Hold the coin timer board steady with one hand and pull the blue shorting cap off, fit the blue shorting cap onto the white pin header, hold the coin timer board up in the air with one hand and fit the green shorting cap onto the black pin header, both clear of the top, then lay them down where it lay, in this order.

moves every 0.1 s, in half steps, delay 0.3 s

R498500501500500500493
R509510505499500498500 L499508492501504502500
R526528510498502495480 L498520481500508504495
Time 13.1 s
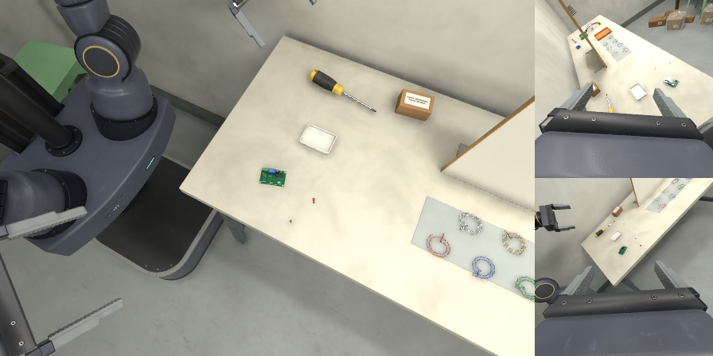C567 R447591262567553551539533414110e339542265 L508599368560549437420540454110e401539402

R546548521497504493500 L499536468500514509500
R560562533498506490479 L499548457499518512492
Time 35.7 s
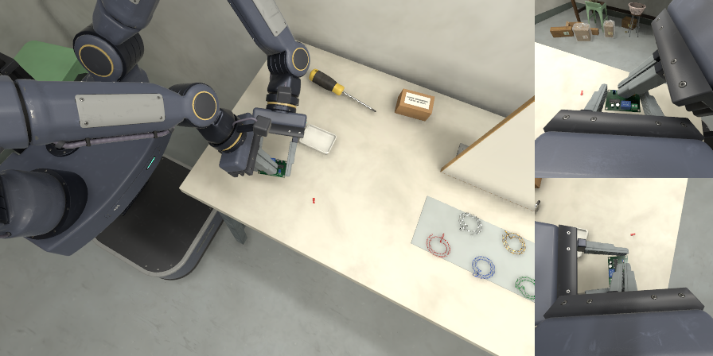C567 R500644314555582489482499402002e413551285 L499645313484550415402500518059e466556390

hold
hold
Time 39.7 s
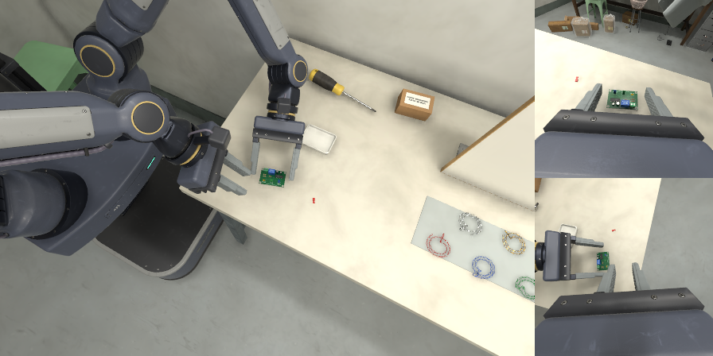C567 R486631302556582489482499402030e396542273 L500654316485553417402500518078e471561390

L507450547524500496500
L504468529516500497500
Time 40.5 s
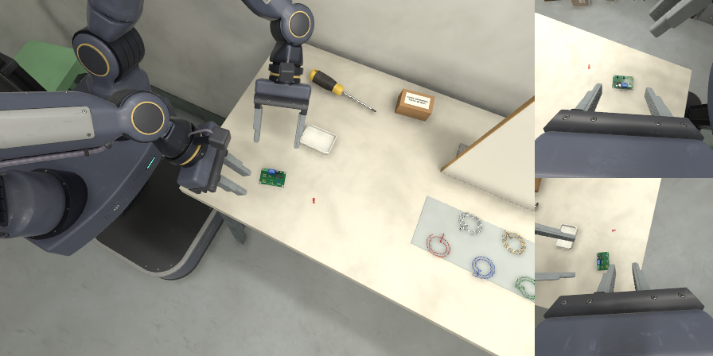C567 R486631302556582489482499402030e396542273 L502641328487571430402500518078e454548391

hold
hold
hold
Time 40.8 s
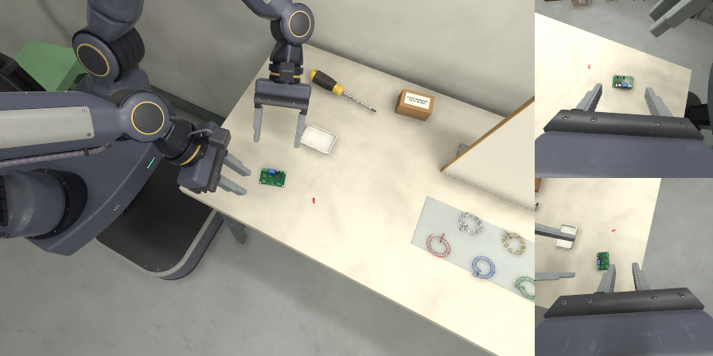C567 R486631302556582489482499402030e396542273 L502641329487571430402500518078e454548391

hold
hold
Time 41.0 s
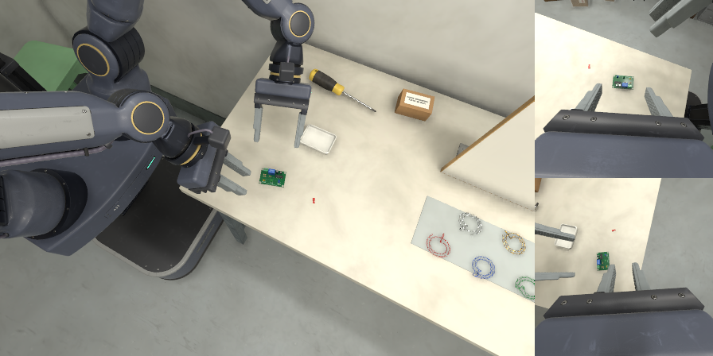C567 R486631302556582489482499402030e396542273 L502641329487571430402500518078e454548391

hold
hold
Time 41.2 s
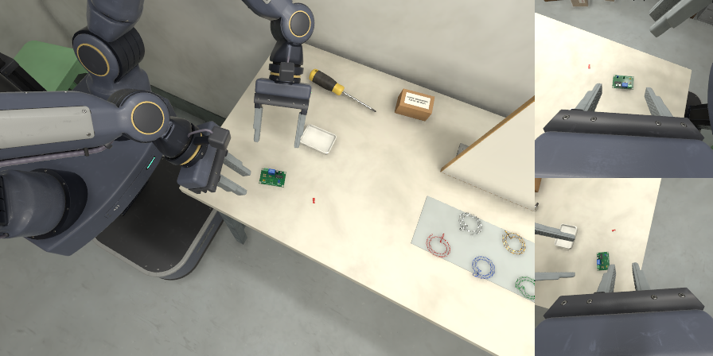C567 R486631302556582489482499402030e396542273 L502641329487571430402500518078e454548391

hold
hold
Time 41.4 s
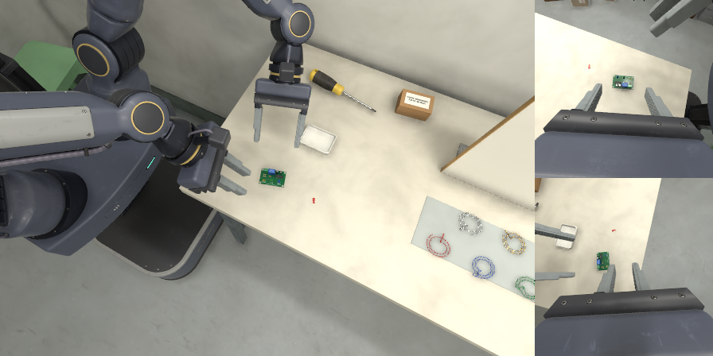C567 R486631302556582489482499402030e396542273 L502641329487571430402500518078e454548391

done
